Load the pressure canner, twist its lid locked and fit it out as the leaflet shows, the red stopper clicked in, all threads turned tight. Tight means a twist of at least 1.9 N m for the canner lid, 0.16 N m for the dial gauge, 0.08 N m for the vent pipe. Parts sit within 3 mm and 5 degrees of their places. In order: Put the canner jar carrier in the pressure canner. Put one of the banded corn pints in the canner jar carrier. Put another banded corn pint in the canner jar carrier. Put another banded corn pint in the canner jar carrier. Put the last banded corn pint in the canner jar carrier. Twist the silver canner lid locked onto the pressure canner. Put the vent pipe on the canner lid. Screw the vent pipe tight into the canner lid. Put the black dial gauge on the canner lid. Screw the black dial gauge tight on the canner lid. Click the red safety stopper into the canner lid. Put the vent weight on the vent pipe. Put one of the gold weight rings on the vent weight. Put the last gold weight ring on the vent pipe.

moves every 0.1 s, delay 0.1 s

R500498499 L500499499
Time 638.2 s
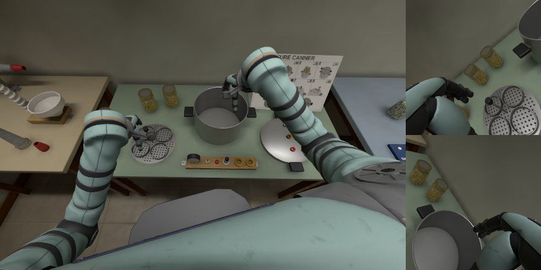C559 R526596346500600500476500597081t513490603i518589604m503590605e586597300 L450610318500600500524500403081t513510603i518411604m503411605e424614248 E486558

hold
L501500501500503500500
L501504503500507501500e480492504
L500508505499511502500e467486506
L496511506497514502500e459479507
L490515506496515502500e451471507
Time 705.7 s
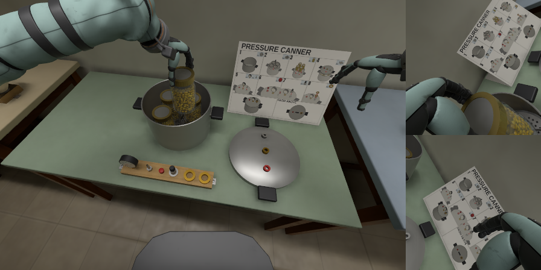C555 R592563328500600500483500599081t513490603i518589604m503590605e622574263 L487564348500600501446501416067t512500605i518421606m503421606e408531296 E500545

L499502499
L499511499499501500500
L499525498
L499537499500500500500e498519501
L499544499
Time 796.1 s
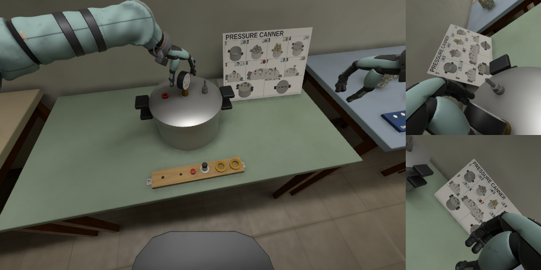C555 R592563328500600501483499598023t512522605i518557605m503557605e632524240 L486576363499600500428500431078t513506604i518415605m504415605e414528298 E500545

L499500498500485500500
L499500499500484500500
L499500499500485500500t500497500i500503500m500503500
L499500499501486500500t500491500i500508500m500508500e507490500
L500500499501488500500t500488500i500512500m500512500
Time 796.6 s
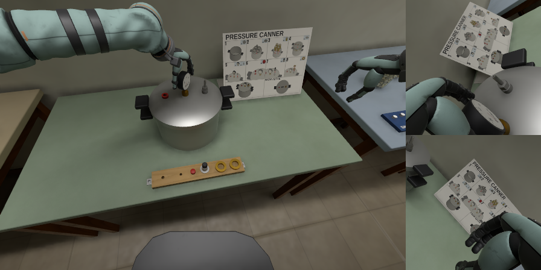C555 R592563328500600501483499598023t512522605i518557605m503557605e632524240 L486577363499600500450500414077t513505604i518416605m504416605e416523298 E500545

L500498498500494500500t500488500i500511500m500512500
Lt500489500i500511500m500512500
Lt500496500i500501500m500499500
Lt501488500i500505500m500501500
Lt501480499i499510500m500503499
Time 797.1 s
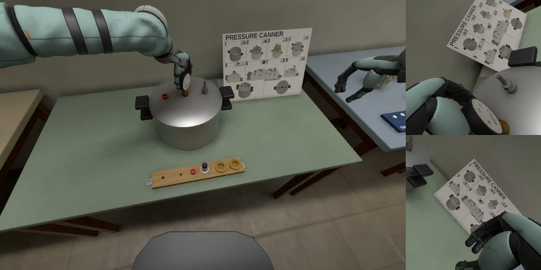C555 R592564328500600501483499598023t512522605i518557605m503557605e632524240 L486578363499600500459500409056t513496604i518427606m504427606e417521298 E500545

Lt501478498i499512500m500506499
Lt501478497i499514499m500508499
L499499500i500514499
L499499500500502500500
L499499499500506500500
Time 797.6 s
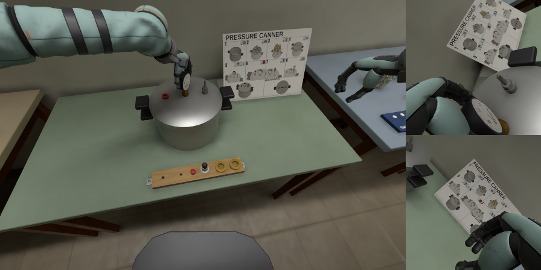C555 R592564328500600501483499598023t512522605i518557605m503557605e632524240 L486578363499600500459500409054t513494604i518427606m503427605e417521298 E500545

L499498499500511499500
L499498499500515499500
L499499499500516500500
L499499499500517500500
L499498499500517500500
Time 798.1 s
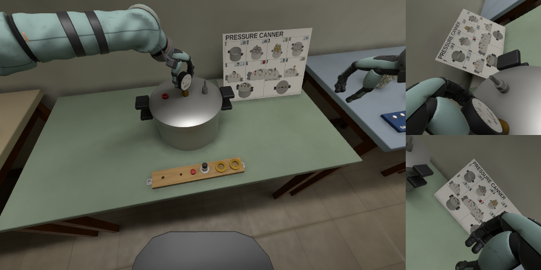C555 R592564328500600501483499598023t512522605i518557605m503557605e633524240 L486578363499600500438500422054t513494604i518427606m503427605e415525298 E500545

L499498499500517500500
L499499499500518500500
L499499499500517500500
L499498498500517500500
L500499498500517500500
